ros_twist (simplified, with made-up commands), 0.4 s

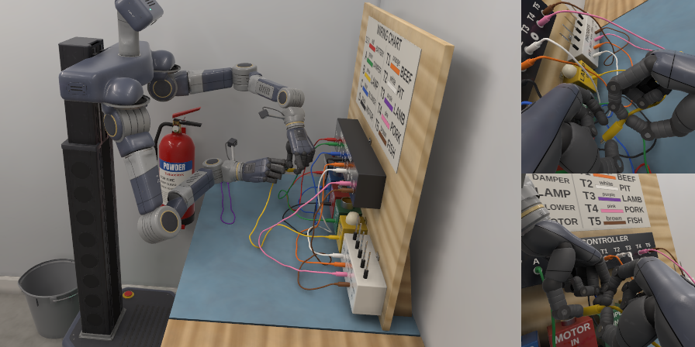R 544 -79 166, 93 24 -28, 36 -68 64, 0, tips 17 36 107, 22 51 108, 6 45 66, -10 41 58, -22 41 53. L 564 -60 160, -2 3 -100, -40 92 3, 11, tips 17 -28 107, 18 -64 107, 7 -43 69, -10 -41 61, -22 -40 55. Base. Camera 486 -1471 786, -2 91 -41, 100 5 7

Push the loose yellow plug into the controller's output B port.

right_twist: {linear: {x: 0.000, y: 0.002, z: 0.003}, angular: {x: 0.00, y: 0.00, z: 0.00}}
right_gripper: {position: 0.000}
right_thumb: {thumb_x: 0.000, thumb_y: 0.000, thumb_z: 0.000}
right_index: {index_x: 0.000, index_y: -0.001, index_z: -0.002}
right_middle: {middle_x: 0.000, middle_y: 0.000, middle_z: -0.005}
right_ring: {ring_x: -0.002, ring_y: 0.004, ring_z: -0.005}
right_little: {little_x: 0.000, little_y: 0.000, little_z: 0.000}
left_twist: {linear: {x: 0.002, y: 0.007, z: 0.050}, angular: {x: 0.00, y: 0.00, z: 0.00}}
left_gripper: {position: 0.010}
left_thumb: {thumb_x: 0.000, thumb_y: 0.000, thumb_z: 0.000}
left_index: {index_x: 0.000, index_y: 0.000, index_z: 0.000}
left_middle: {middle_x: 0.000, middle_y: -0.003, middle_z: 0.008}
left_ring: {ring_x: 0.000, ring_y: 0.000, ring_z: 0.005}
left_little: {little_x: -0.002, little_y: -0.002, little_z: 0.000}
cmd_vel: {linear: {x: 0.000, y: 0.000}, angular: {z: 0.000}}
